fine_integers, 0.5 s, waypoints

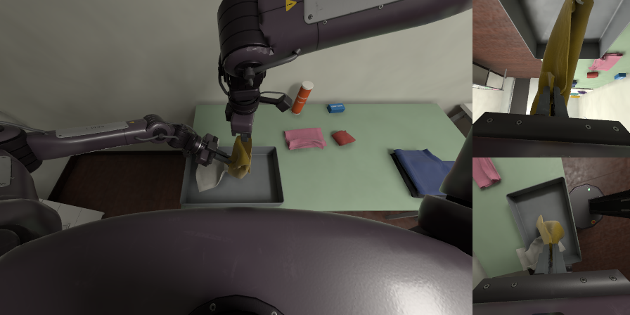R 395 -23 466, -1 -6 -100, -98 17 0, 4. L 406 33 292, -13 -81 -58, 99 -17 1, 5. Base. Head 0 62. Camera 121 4 851, 47 0 -88, 0 -100 0
39519,-2333,46579,19890,-23706,672,380,40578,3348,29177,18050,15185,-9284,510,0,0,0,9,10822

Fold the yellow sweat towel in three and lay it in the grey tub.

39506,-2253,46681,19881,-23694,673,610,40662,3272,29129,18024,15202,-9327,0,10,-4,1,0,10822
